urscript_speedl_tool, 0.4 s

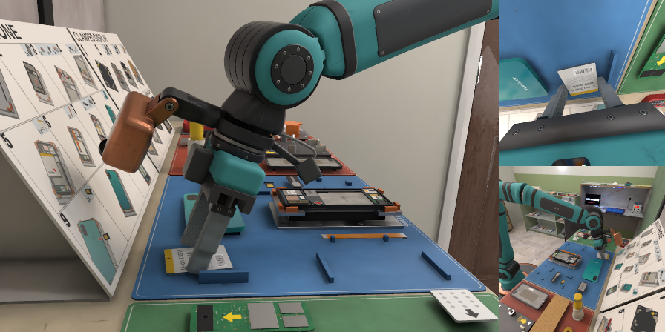R -55 224 454, -36 93 -8, 24 0 -97, 57. Camera 240, 1 26 96, 100 -3 0

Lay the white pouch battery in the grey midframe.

speedl(in_tool([-0.017, -0.002, -0.051, 0.00, 0.00, 0.00]), a=5)
rq_move(128)
